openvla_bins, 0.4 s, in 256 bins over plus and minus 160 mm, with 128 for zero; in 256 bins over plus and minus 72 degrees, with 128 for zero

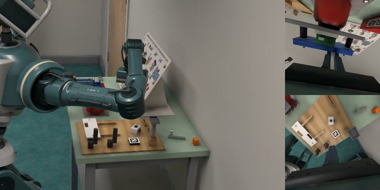R -44 18 1745, -6 91 42, 98 14 -15, 0. L -232 -58 2041, 97 -4 23, -22 -42 88, 11. Base. Camera 930, 7 -91 -41

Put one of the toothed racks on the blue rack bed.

128 128 128 128 128 128 65 129 128 128 128 128 128 61 128 128 128
